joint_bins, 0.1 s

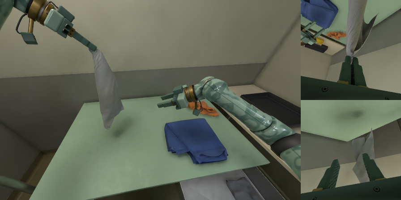R joints 53 49 -39 117 99 -67 8, 508 -120 1105, 42 74 -53, -87 49 0, 51. L joints 102 29 -48 67 133 -114 16, 593 146 1331, 30 -63 -71, 90 43 0, 3. Torso joints 357. Base. Head -8 38. Camera 145 -12 1406, 78 -11 -62, -14 -99 0

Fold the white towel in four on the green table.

128 128 128 128 128 128 128 118 128 128 128 128 128 128 128 10 128 128 128 128 128 128
